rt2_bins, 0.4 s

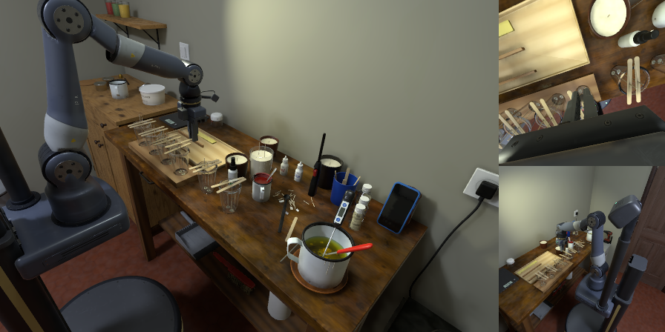R 449 -50 157, 0 0 -100, -5 -100 0, 9. Base. Camera -57 -816 618, 61 58 -54, 71 -70 4

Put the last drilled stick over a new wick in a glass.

0 128 128 116 128 128 128 241 128 128 128
